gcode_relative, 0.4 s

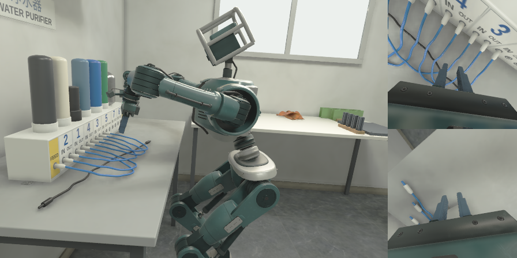R 499 -559 83, -1 -1 -100, -89 45 1, 23. L 458 11 96, 26 2 -96, 19 -98 3, 23. Base. Camera 298 1067 363, -13 -96 -23, -99 12 7

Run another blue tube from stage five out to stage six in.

M100 (base) -5.9 -66.4 3.9
